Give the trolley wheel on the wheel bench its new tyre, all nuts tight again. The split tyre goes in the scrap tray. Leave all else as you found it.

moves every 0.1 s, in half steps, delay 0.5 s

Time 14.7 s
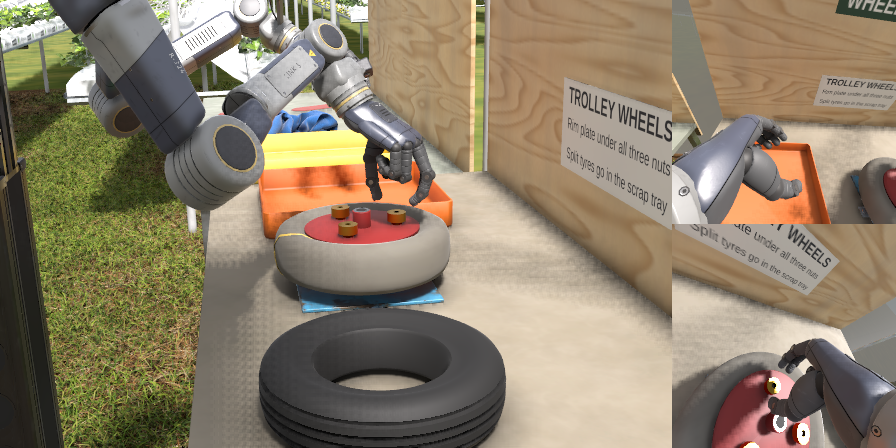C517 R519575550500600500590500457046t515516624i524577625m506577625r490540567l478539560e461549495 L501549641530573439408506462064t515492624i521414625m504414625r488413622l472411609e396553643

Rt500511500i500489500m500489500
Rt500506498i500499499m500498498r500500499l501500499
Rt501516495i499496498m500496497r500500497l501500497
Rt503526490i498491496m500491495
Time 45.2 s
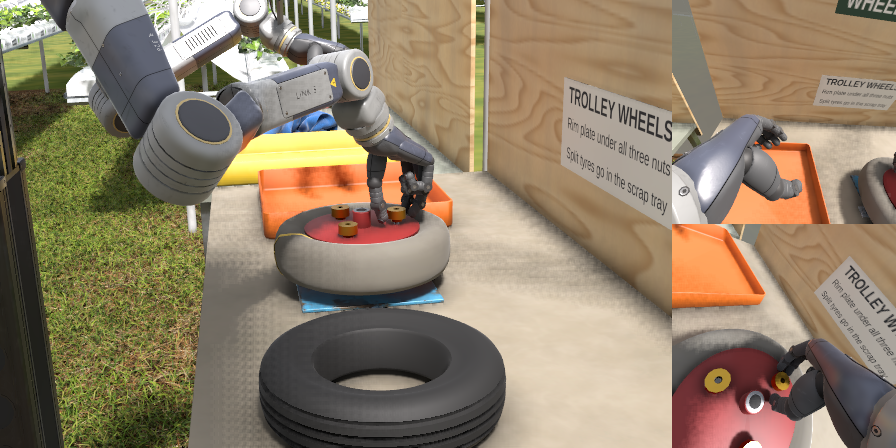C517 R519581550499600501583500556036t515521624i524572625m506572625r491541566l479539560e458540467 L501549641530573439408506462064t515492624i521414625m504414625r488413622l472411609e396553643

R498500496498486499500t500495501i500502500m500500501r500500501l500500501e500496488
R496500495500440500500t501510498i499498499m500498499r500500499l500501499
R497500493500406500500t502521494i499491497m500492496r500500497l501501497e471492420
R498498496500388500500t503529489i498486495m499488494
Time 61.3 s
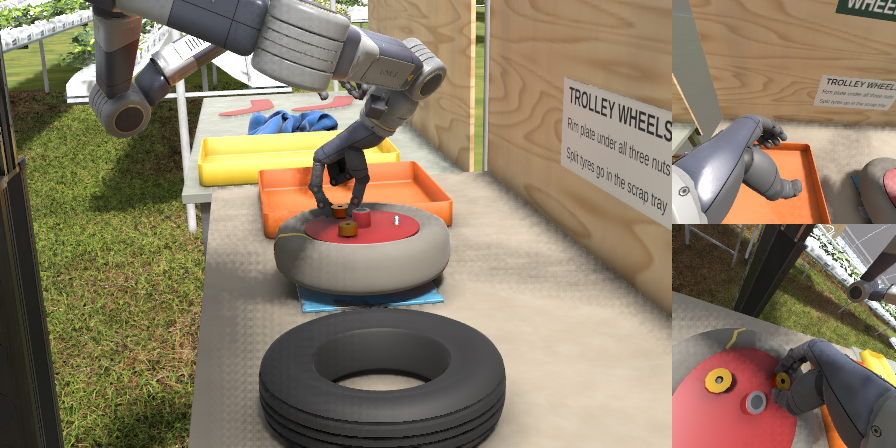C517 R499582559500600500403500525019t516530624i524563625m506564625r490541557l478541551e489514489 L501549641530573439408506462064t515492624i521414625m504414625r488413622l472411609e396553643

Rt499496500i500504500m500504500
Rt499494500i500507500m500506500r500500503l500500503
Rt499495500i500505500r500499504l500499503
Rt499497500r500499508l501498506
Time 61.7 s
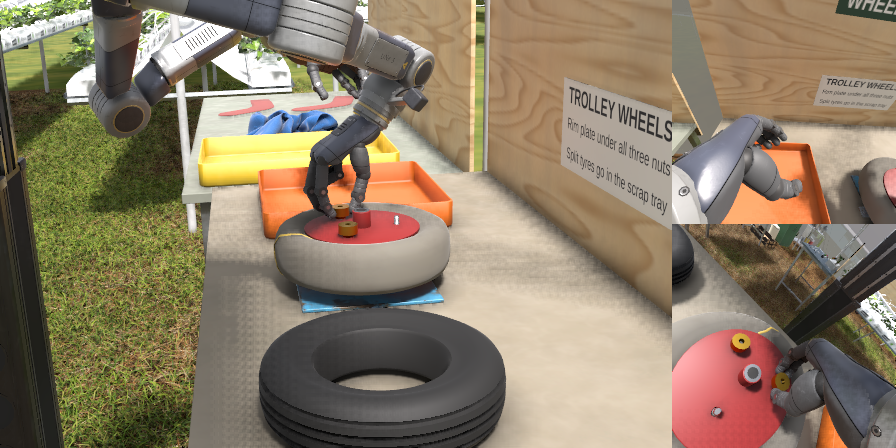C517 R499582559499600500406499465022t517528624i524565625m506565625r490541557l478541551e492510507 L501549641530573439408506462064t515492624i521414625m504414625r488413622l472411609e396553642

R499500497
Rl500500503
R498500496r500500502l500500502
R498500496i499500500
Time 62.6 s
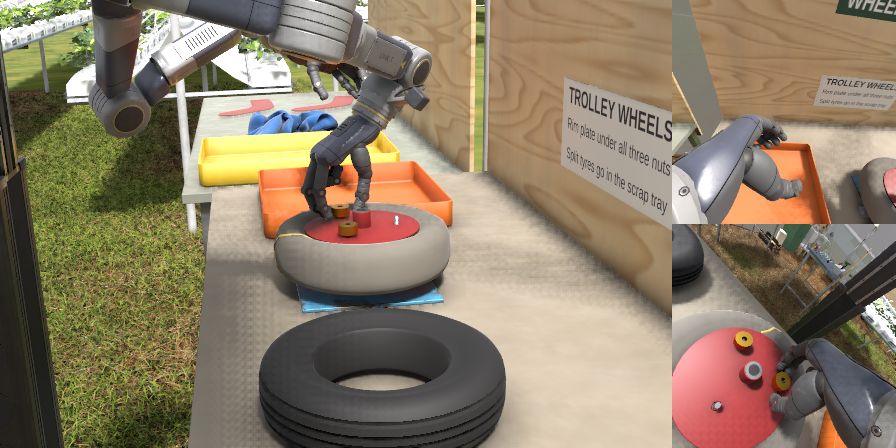C517 R499582559500600500407500462036t515521624i524572625m506572625r490540565l478540558e492509508 L501549641530573439408506462064t515492624i521414625m504414625r488413622l472411609e396553643

R498498496501596498500e491520418
R498498496500614500500
R498498496500618500500e464530388
R496496500503618499500
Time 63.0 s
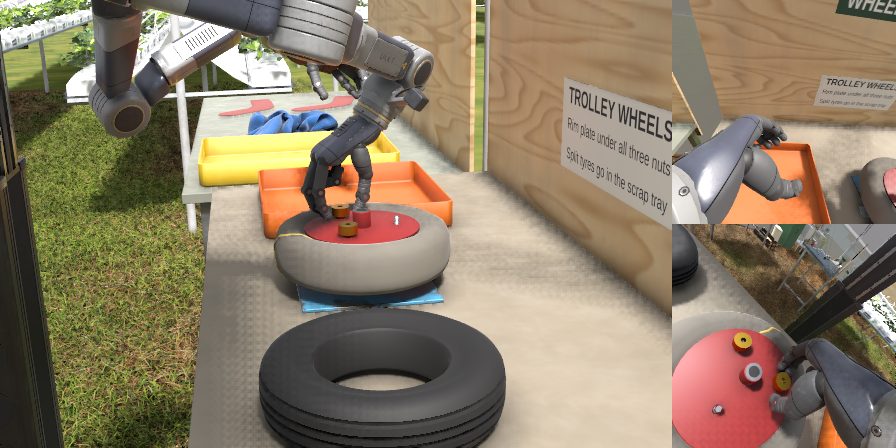C517 R499582559500600500405500469036t515521624i523572625m506572625r490540566l479539559e492510507 L501549641530573439408506462064t515492624i521414625m504414625r488413622l472411609e396553643

R496496500503618499500e447522394
R496498500500612500500
R498498499500598500500
R498498499502588501500
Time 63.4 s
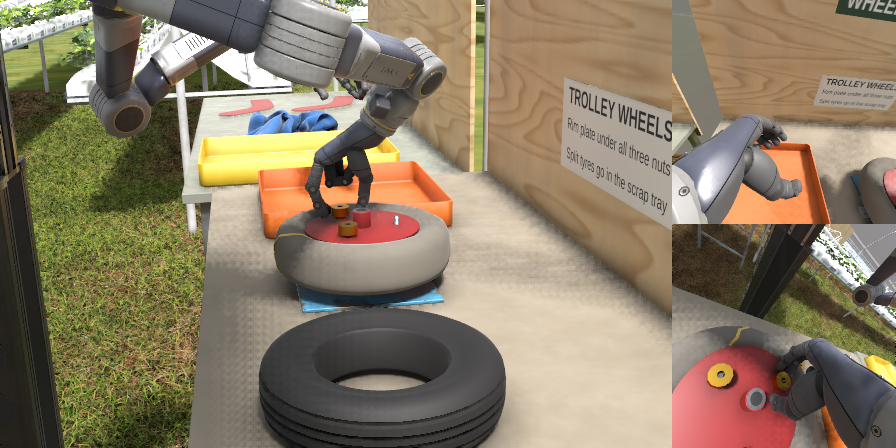C517 R499582559500600499408501540036t515521624i523572625m506572625r490540566l479539559e489514491 L501549641530573439408506462064t515492624i521414625m504414625r488413622l472411609e396553643

R498500499502584501500e460522465
R498498499500580500500e459536478
R498498499500578500500
R499500497500584500500
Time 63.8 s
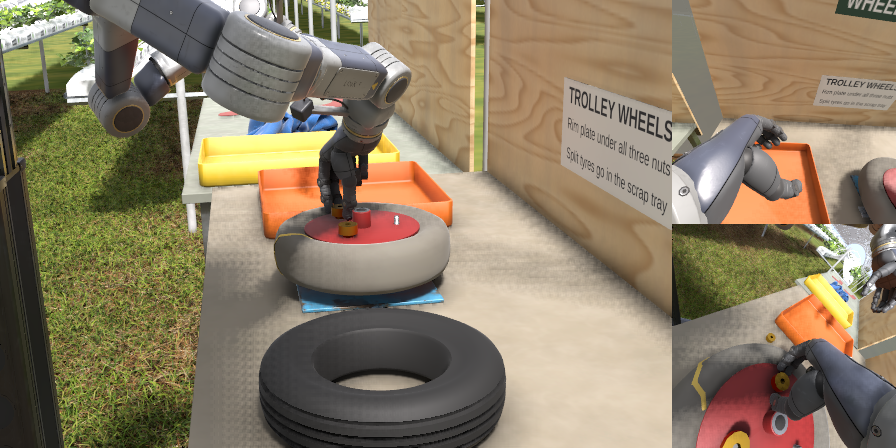C517 R499582559500600499470501595036t515521624i523572625m506572625r490540566l479539559e478518468 L501549641530573439408506462064t515492624i521414625m504414625r488413622l472411609e396553642

R498502496500592500500
R498502496498598499500t500505500i500494500m500495500
R498502499498608499500
R498502499498610499500t501509499i500496499m500496499r500500499l500500499e465576602
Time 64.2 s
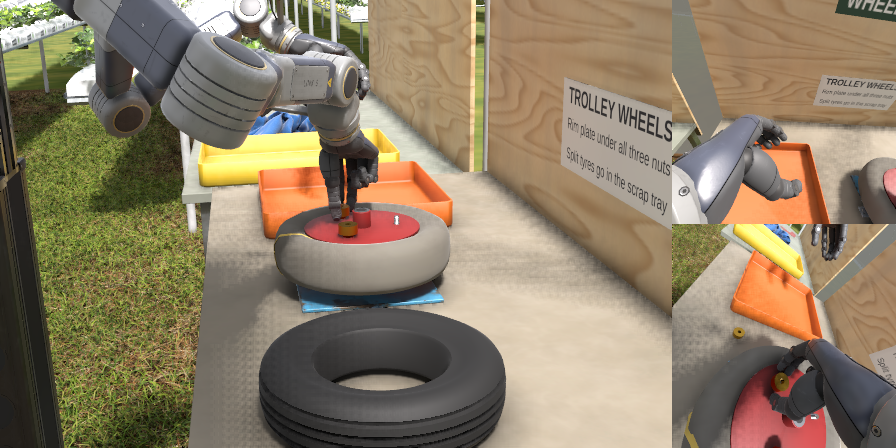C517 R499581559500600500531500595036t515521624i523572625m506572625r490540566l479539559e469523460 L501549641530573439408506462064t515492624i521414625m504414625r488413622l472411609e396553643

R497502498498588499500t500502500i500496500m500497500r501500500l500499500
R497502498497552501500t500502500i500496500m500496500
R498504496497502501500t500497501r500500501l500500501
R498502496498454499500t500505499i500498499m500498499r499500500e505482456
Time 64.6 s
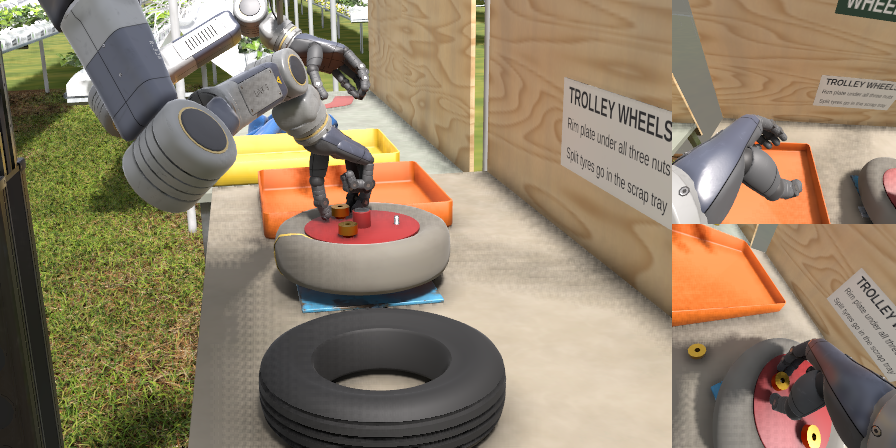C517 R498582559499600501585500553031t515523624i523570625m506570625r490540566l479539559e457540467 L501549640530573439408506462064t515492624i521414625m504414625r488413622l472411609e396553643

R499498495498414499500t502518495i499493498m500494497r499500497l500501498
R499496495500394500500t503528490i498488496m499489495r500500497l501500497e538428401
R499496497500394500500t502528489i498486495m499488494r500500497l501501497
R503496499500400500500i498483494m499486494r500500497l501501498
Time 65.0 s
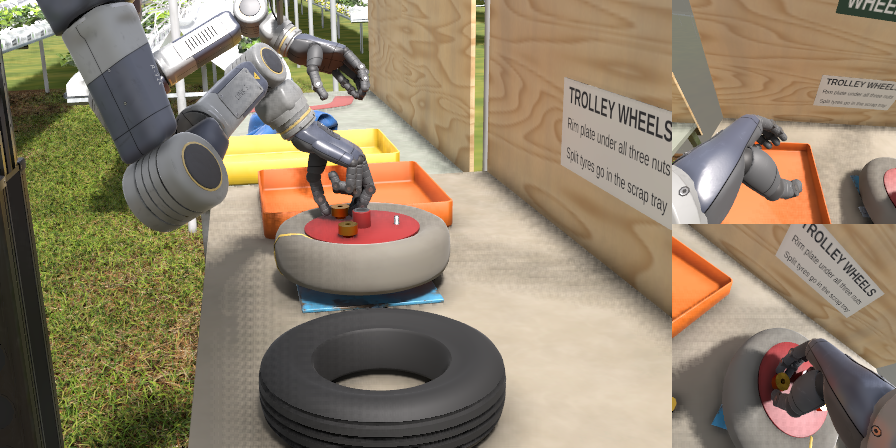C517 R498582559500600501600500503024t515527624i524566626m506566625r491540566l479539559e452552484 L501549641530573439408506462064t515492624i521414625m504414625r488413622l472411609e396553643

R502494501502408501500l501500498
R502494501502416501500t500526490r500500497l500500498
R499494502502420501500m501487495r500500497l500500498
R499496502501420498500
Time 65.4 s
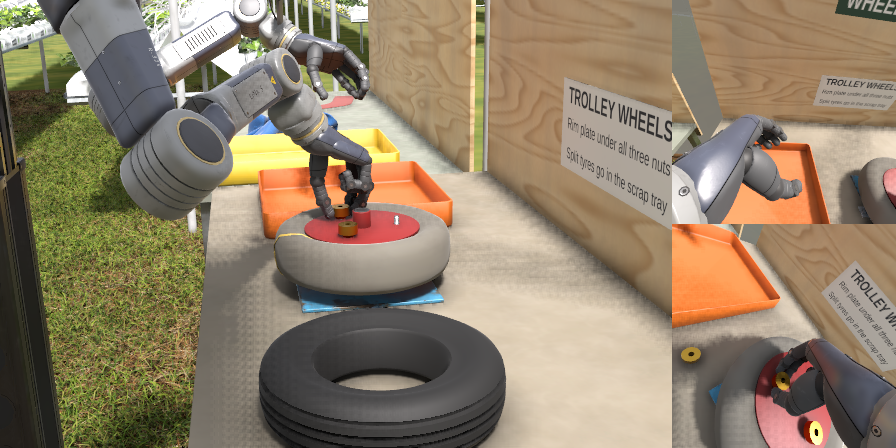C517 R498582559500600500584500554020t517530624i524565625m506565624r490540564l478540558e456543469 L501549641530573439408506462064t515492624i521414625m504414625r488413622l472411609e397553643

R499496502503416499500r500501497l500501498
R497496501502412501500
R498498499500402500500
R498498499500388500500i497485495r500501498l500501498e554484593
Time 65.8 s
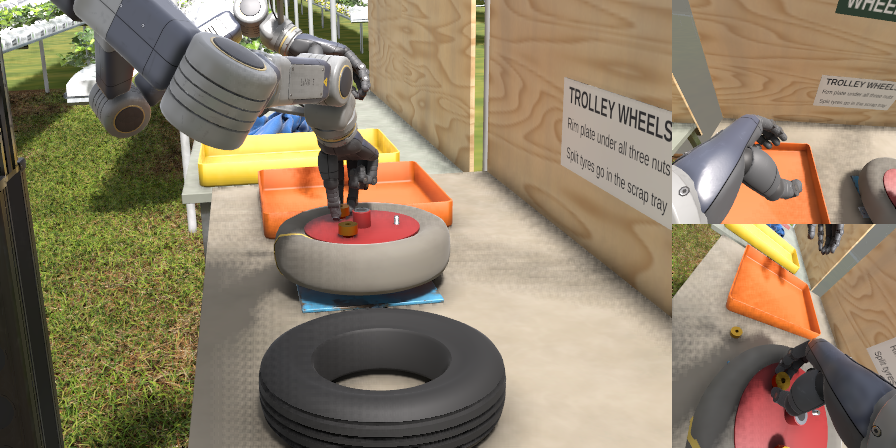C517 R499582559500600499522501597018t517530624i524564625m505563624r490540561l479540555e469523460 L501549641530573439408506462064t515492624i521414625m504414625r488413622l472411609e397553643

R498498499500382500500t501525491i497486495m499488495
R498498499500380500500t501518494i497489497m499491497r500501499e548470615
R498498499500380500500t501521493i497487496m499489496r500502499
R498500499500384500500t501519494i498489497m500491497r500501500e524468612
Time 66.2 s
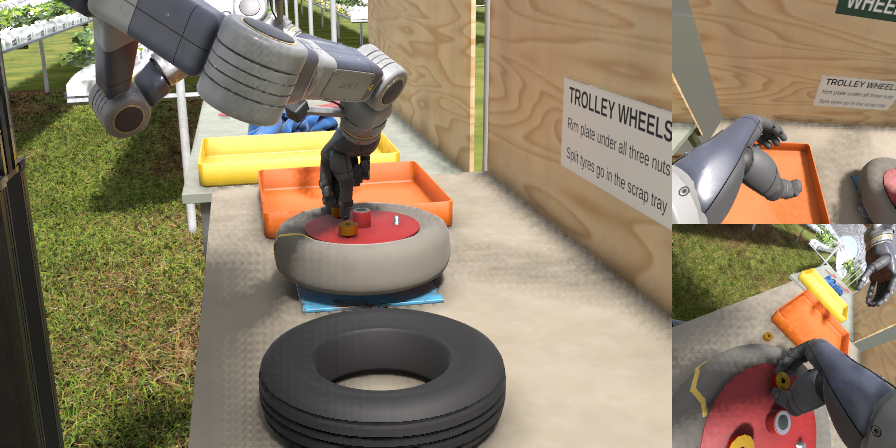C517 R499582559500600499460501591019t515530624i525564625m507564625r490541558l478541553e477519467 L501549641530573439408506462064t515492624i521414625m504414625r488413622l472411609e396553643

R499500497500404500500t500507498i500496499m500497499
R499500497501434498500t499500500i501500500m500501500r500499500
R499500497499484497500t499498500i500502500m500502500r500499500
R499500497498532499500t499497500i500503500m500503500e497504477
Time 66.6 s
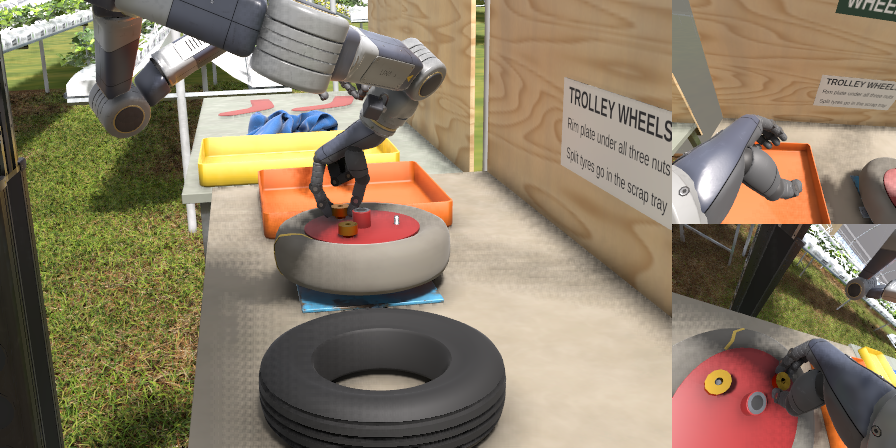C517 R499582559500600500404500527019t515530624i524564625m506564625r490542556l478542551e488515488 L501549641530573439408506462064t515492624i521414625m504414625r488413622l472411609e396553643

R499500495500574500500t500496500i500504500m500504500
R499500495500604500500t500494500i500506500m500506500r500498503l500499501e485524407
R498498496500616500500r500499506l501498505
R497498498500618500500r500499505l500498504e461528386
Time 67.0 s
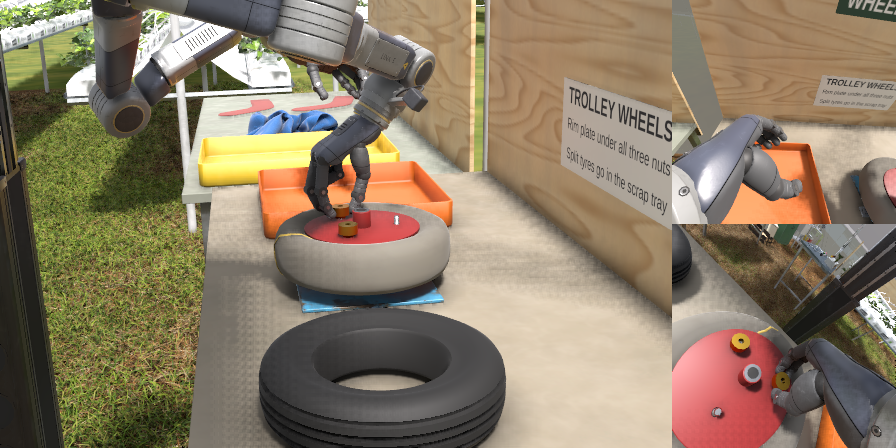C517 R499582559500600501405500468022t516528624i525565626m506565625r490542556l478542551e492510506 L501549641530573439408506462064t515492624i521414625m504414625r488413622l472411609e396553642

R497498498501620498500m501501500l501498504
R497498498501618498500i499500500r500500502l500499504e445520397
R496496500500606500500
R498498499500592500500r500500502
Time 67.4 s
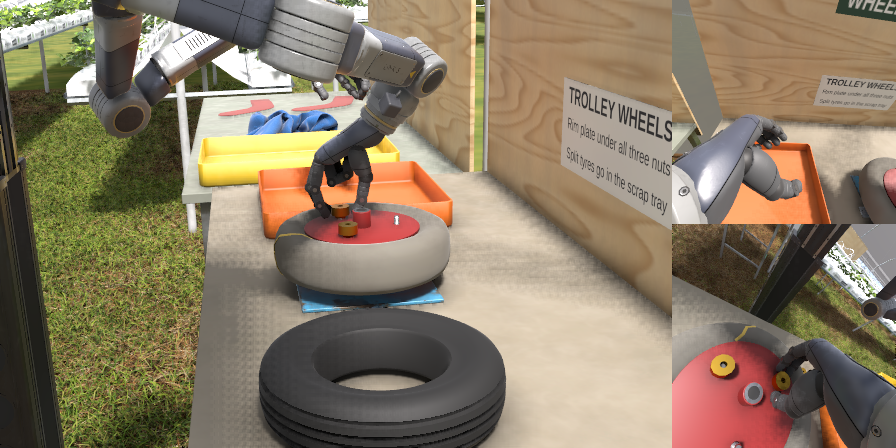C517 R499582559500600500401500517030t515525624i524570626m506569625r490541556l478542551e490513495 L501549641530573439408506462064t515492624i521414625m504414625r488413622l472411609e396553643

R498500499500586500500r500500502l501500502e461514456
R498500499500582500500e457530470
R498498499502580501500r500500502
R498498499500580500500
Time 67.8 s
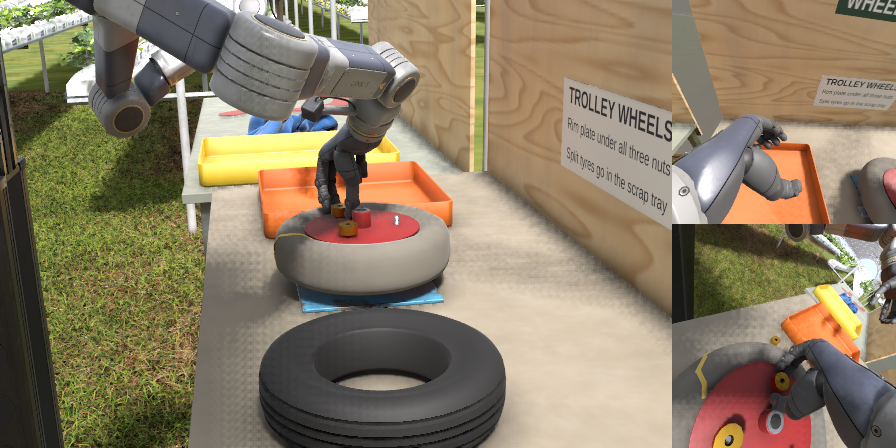C517 R499582559500600499451501587035t515522624i524573626m506572625r490540562l479539556e480518471 L501549641530573439408506462064t515492624i521414625m504414625r488413622l472411609e396553643

R498500496498586499500
R498502496501594498500i500499500
R498502496501604498500t500509500i500490500m500491500
R497502498498612499500t500504500i500497500m500498500
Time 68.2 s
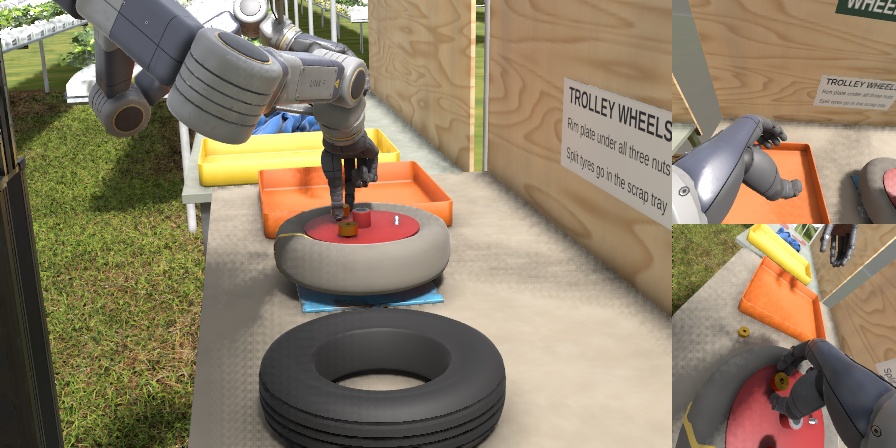C517 R499582559500600499515501599036t515522624i523573626m507572625r491540564l479539559e471522461 L501549641530573439408506462064t515492624i521414625m504414625r488413622l472411609e396553643

R496502500497602501500t501514497i500493498m499494498r499500498l500501498e475566601
R496504500497578501500t500503500i500495500m500495500r500500501l500501500
R497502498497532501500t500497501i500495500m500496501l500500501
R498502496497482501500t501503500i500499500m500499500r500500501l500500501
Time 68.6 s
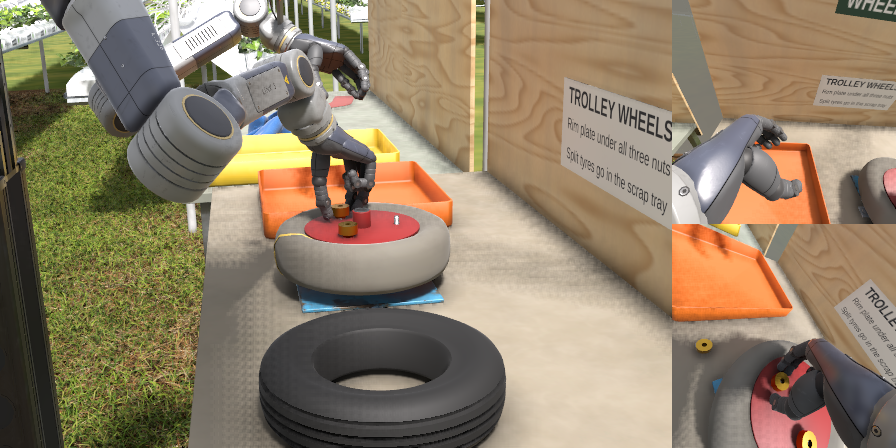C517 R499582559499600501572500570036t515522624i523572626m507572625r491540565l479539560e459537464 L501549641530573439408506462064t515492624i521414625m504414625r488413622l472411609e396553643

R499502495498436499500t503517495i499495497m499495497r500500498l500500498e509472438
R499500495498402499500t503528489i498489495m499490494r500500497
R500496496500392500500t502528489i498487495m500489494r500500497e543420404
R504496498500396500500t501527490i498485496m500487495r500500497l501501497
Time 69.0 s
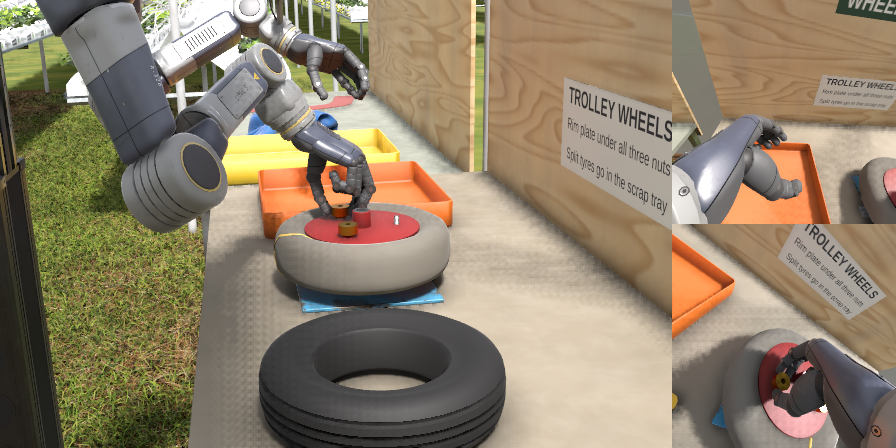C517 R498582559500600501600500502022t514528624i524565626m506566625r490540565l479540559e452552483 L501549641530573439408506462064t515492624i521414625m504414625r488413622l472411609e397553643

R503494499500404500500t500526490i498484495r500500497
R502494501502410501500i498485495r500500497
R502496501502416501500r500500497l500500498
R502496501501418498500
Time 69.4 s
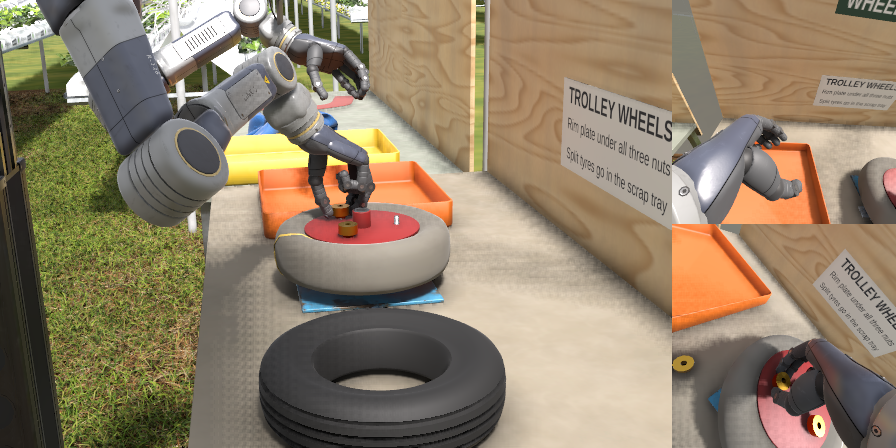C517 R498582559500600500585500553019t517531623i524565625m506565624r490540564l479540558e454546472 L501549641530573439408506462064t515492624i521414625m504414625r488413622l472411609e397553643

R500496500501416498500r500501497l500500498
R499496502502414501500
R499496502502408501500l500501498
R500498500502394501500
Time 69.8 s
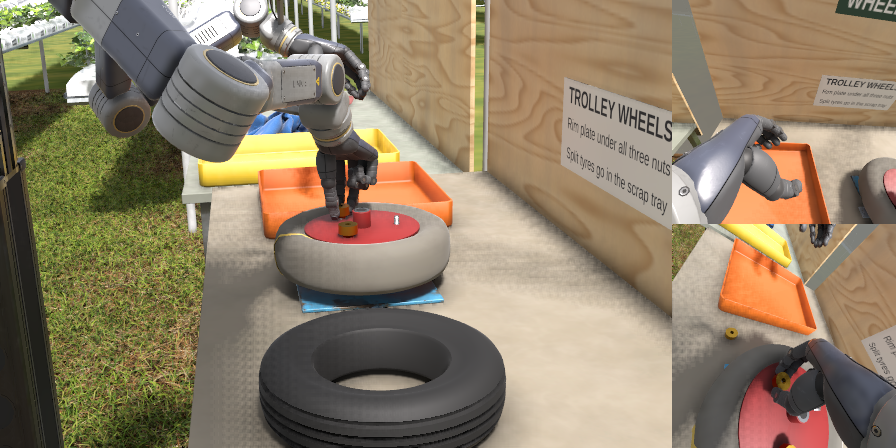C517 R498582559499600499538501593019t516530624i524564625m506564624r490540561l479540555e467526460 L501549641530573439408506462064t515492624i521414625m504414625r488413622l472411609e397553643

R500498500500384500500t500527489r499501499e558478602
R500498500500380500500
R500498500500380500500e545466620
R500498500500380500500r500501499l500501499
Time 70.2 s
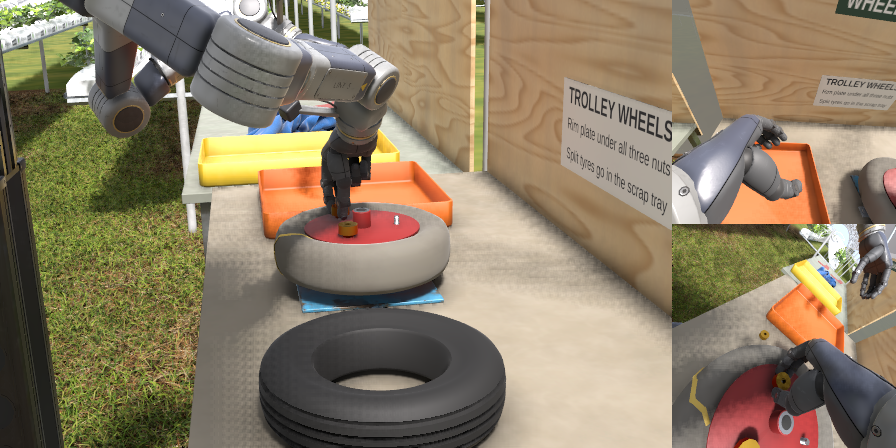C517 R499582559500600499468501595019t516530624i524564625m506564624r491541557l479541553e476519465 L501549641530573439408506462064t515492624i521414625m504414625r488413622l472411609e396553643

R497500501500392500500t500515495i498492498m500493497e521470606
R498500499498416499500t500501500i500499500m500499500r500499500l500499500
R498500499498446499500t500499500i500501500m500501500r500499501l500499501
R498500499498476499500t500498500i500502500m500502500
